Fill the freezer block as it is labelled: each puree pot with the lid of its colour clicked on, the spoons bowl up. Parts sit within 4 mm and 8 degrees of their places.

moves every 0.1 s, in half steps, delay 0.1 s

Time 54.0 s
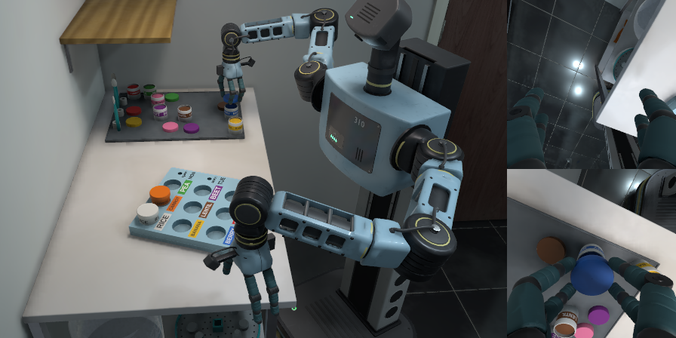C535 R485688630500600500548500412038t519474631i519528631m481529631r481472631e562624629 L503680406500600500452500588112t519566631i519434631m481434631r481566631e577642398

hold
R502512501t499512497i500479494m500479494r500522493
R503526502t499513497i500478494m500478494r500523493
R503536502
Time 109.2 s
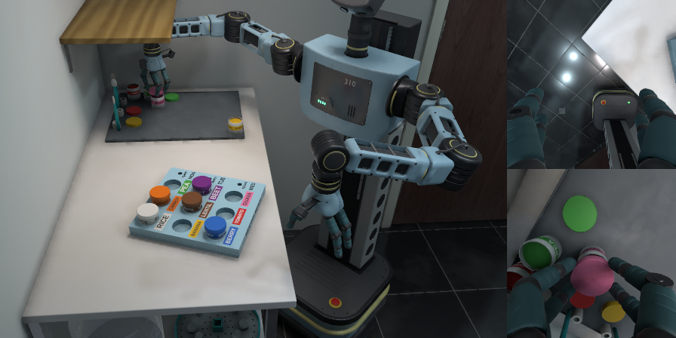C535 R416691648500600500569500428038t519474630i519528631m481530631r481472631e490638666 L541680446500600500426500567112t519566631i519434631m481434631r481566631e614643463

R504524501499500502500m500478494
R504524501r500520494
R503522500
R503520500
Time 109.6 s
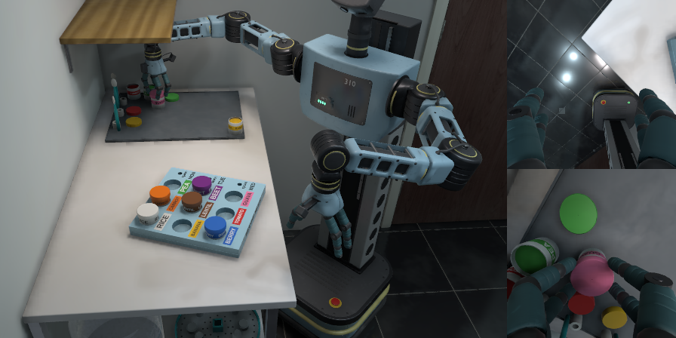C535 R416695648500600500569500428037t519474630i519527631m481529631r481472631e491638666 L541680446500600500426500567112t519566631i519434631m481434631r481566631e614643463

R503520500
R502520501
R502526501
R502528501
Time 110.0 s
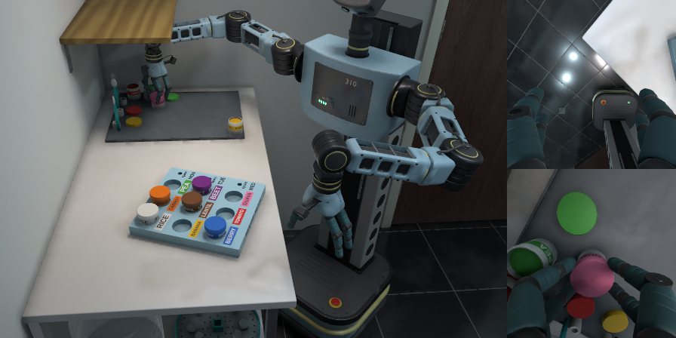C535 R416697648499600500569500428036t519474630i519527630m481529630r481472631e491638666 L542680446500600500426500567112t519566631i519434631m481434631r481566631e614643463

R500528503
R499524502
R499516502
R499504502
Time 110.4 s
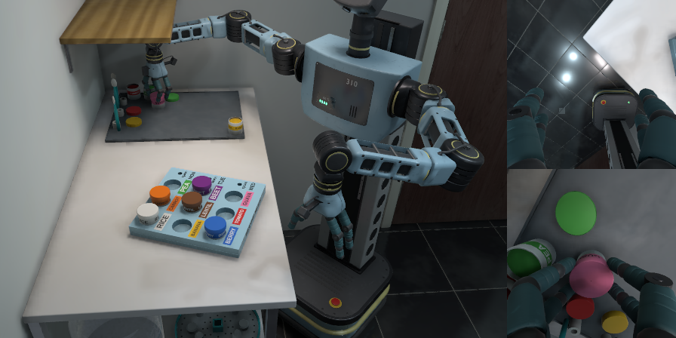C535 R416698648499600500569501428036t519474630i519526630m481528630r481471630e491638666 L542680445500600500426500567112t519566631i519434631m481434631r481566631e614643463

R499484502
R500466503
R500456503i500481495
R504458501
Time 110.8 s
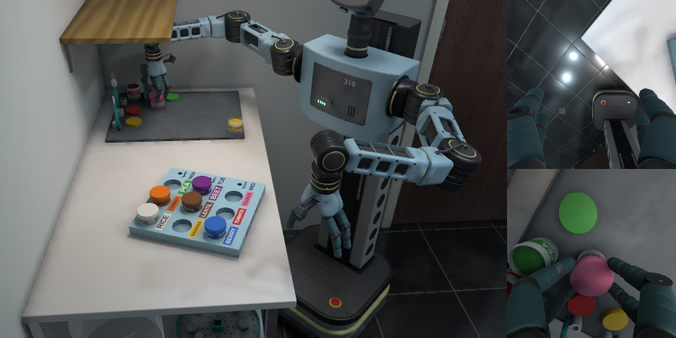C535 R416695648500600500569500428037t519474630i519527630m481529630r481471630e491638666 L541680446500600500426500567112t519566631i519434631m481434631r481566631e614643463

R506472499
hold
R502494501
hold
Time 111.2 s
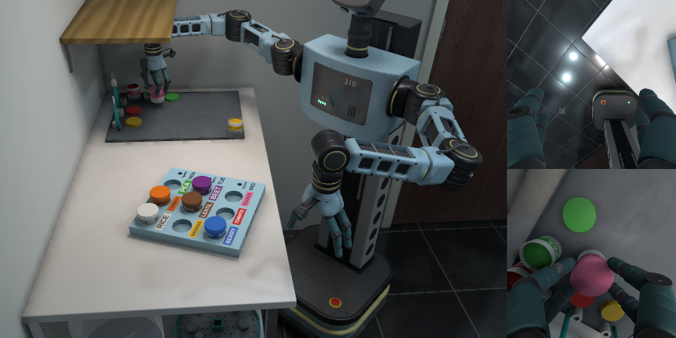C535 R416691648500600500569500428036t519474630i519526630m481529630r481471630e491637666 L541680446500600500426500567112t519566631i519434631m481434631r481566631e614643463

hold
hold
R513498487e505508504
R523498470
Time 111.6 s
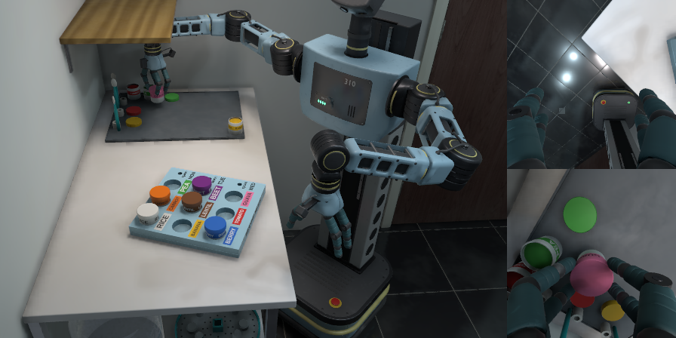C535 R416690649500600500569500428036t519474630i519526630m481529630r481471630e491637666 L541680446500600500426500567112t519566631i519434631m481434631r481566631e614643463

R542500444500498500500
R560500420
R575502401
R581502390500498500500
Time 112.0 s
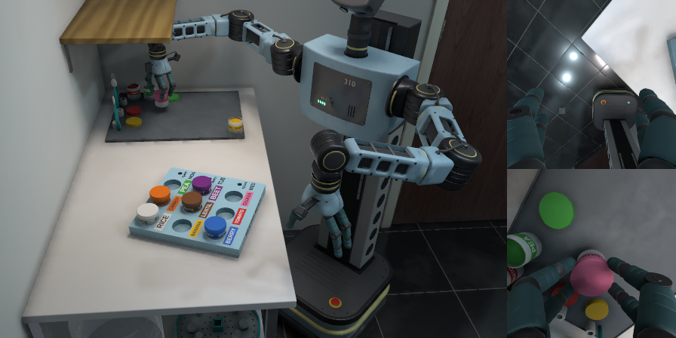C535 R423691639499600500570501428036t519474630i519526630m481529630r481471630e494637668 L541680446500600500426500567112t519566631i519434631m481434631r481566631e614643463

R583500387e503504502
R584500386498498499500
R584500386498498499500
R583500385498496499500
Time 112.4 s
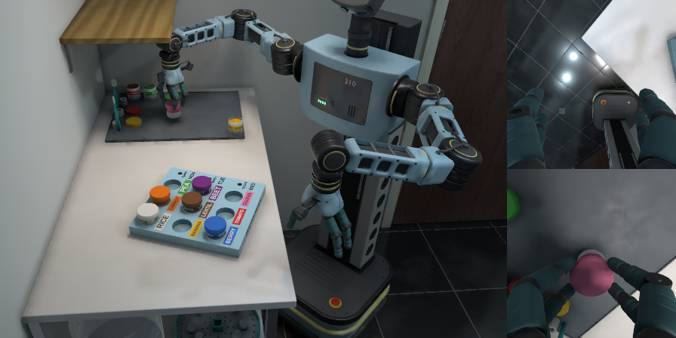C535 R437691619499600501570502429036t519474630i519526630m481529630r481471630e496637669 L541680446500600500426500567112t519566631i519434631m481434631r481566631e614642463

R583498385
R581496383
R580496382
R575492381498498499500
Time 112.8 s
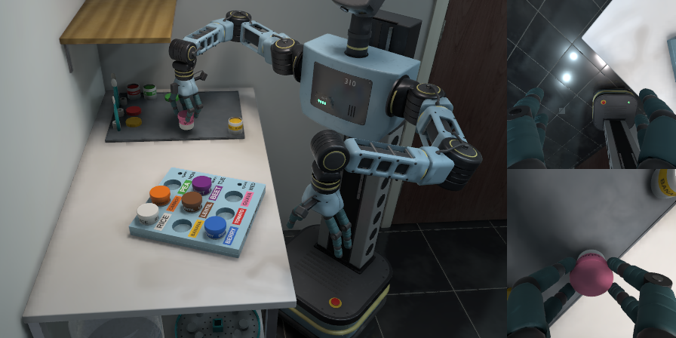C535 R450691600499600501571502430036t519474630i519526630m481529630r481471630e491637666 L541680446500600500426500567112t519566631i519434631m481434631r481566631e614642463

R571490377
R567488375498496499500
R564488373
R561488373
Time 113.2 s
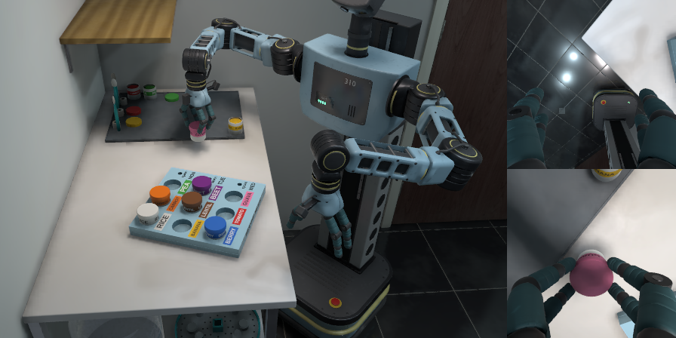C535 R462690579499600501572502431036t519474630i519526630m481529630r481471630e479640655 L541680446500600500426500567112t519566631i519434631m481434631r481566631e614642463

R560486372498498499500e431526375
R557486372498498499500e442520366
R557488372e455512360
R557490372497498500500
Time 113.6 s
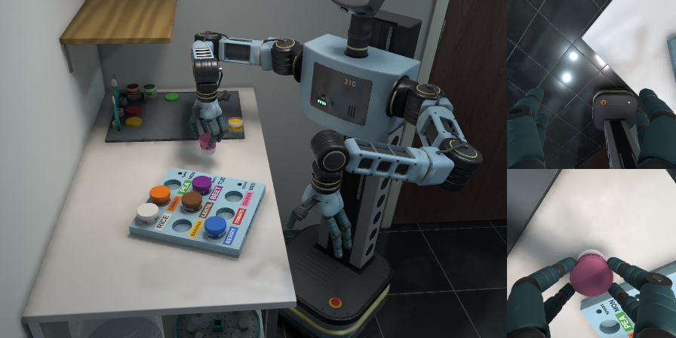C535 R471688557499600501573501432036t519474630i519526630m481529630r481471630e467645635 L541680446500600500426500567112t519566631i519434631m481434631r481566631e614643463

R557494372497496500500
R557496372
R554500372
R554504372498498499500
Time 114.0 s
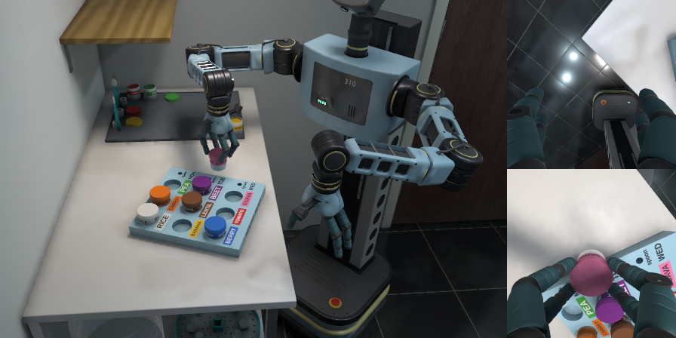C535 R481687535499600501574501433036t519474630i519526630m481529630r481471630e462647610 L541680446500600500426500567112t519566631i519434631m481434631r481566631e614642463

R553508377
R552510385497498500500
R540506410
R527504437497498500500
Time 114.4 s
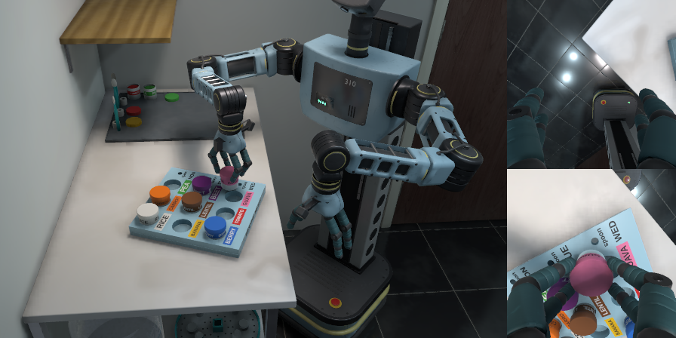C535 R490688514500600501575501434036t519474630i519526630m481529630r481471630e467647587 L542680445500600500426500567112t519566631i519434631m481434631r481566631e614642463

R513502467
R505500487
hold
hold
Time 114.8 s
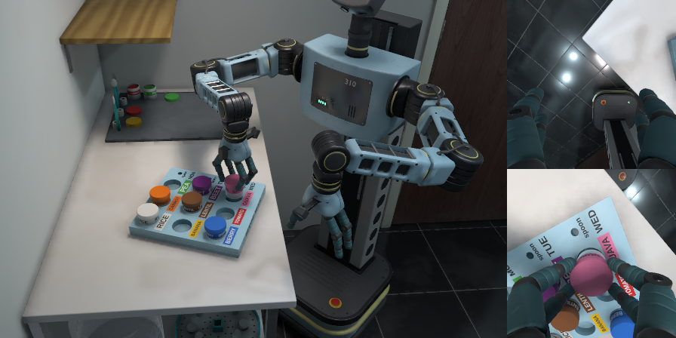C535 R493689508500600501575501434036t519474630i519526630m481529630r481471630e470647579 L542680446500600500426500567112t519566631i519434631m481434631r481566631e614642463

hold
hold
hold
R498500503
